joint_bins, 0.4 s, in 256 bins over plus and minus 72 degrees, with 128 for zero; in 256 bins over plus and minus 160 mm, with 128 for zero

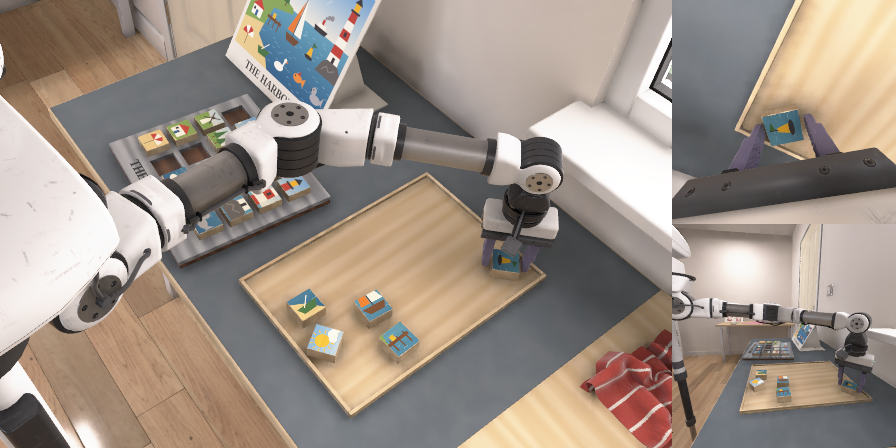R joints -9 85 91 63 94 88 90, 835 -253 30, -1 0 -100, -58 81 1, 55. Torso joints 586. Base. Camera 100 -552 982, 47 44 -76, 71 -71 3

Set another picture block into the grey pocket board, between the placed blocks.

128 128 128 128 128 128 128 79 128 128 128 128
